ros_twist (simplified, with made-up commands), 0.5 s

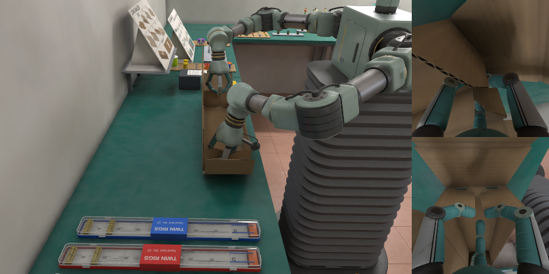R 516 -268 876, -8 19 -98, -87 47 16, 19, tips 0 -18 132, 14 9 132, -16 9 132. L 528 202 829, 24 0 -97, 0 100 0, 4, tips 0 0 136, 0 -14 144, -13 -9 144. Base. Camera 582 1081 1436, -1 -86 -50, -100 -1 2

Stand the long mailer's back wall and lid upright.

right_twist: {linear: {x: 0.000, y: 0.000, z: 0.001}, angular: {x: 0.00, y: 0.00, z: 0.00}}
right_gripper: {position: 0.041}
right_thumb: {thumb_x: 0.000, thumb_y: 0.000, thumb_z: 0.000}
right_index: {index_x: 0.001, index_y: 0.002, index_z: -0.001}
right_middle: {middle_x: 0.000, middle_y: 0.000, middle_z: 0.000}
left_twist: {linear: {x: 0.000, y: -0.001, z: 0.083}, angular: {x: 0.00, y: 0.00, z: -0.01}}
left_gripper: {position: 0.017}
left_thumb: {thumb_x: 0.000, thumb_y: 0.043, thumb_z: 0.005}
left_index: {index_x: 0.027, index_y: -0.015, index_z: -0.002}
left_middle: {middle_x: -0.029, middle_y: -0.016, middle_z: 0.002}
cmd_vel: {linear: {x: 0.000, y: 0.000}, angular: {z: 0.000}}
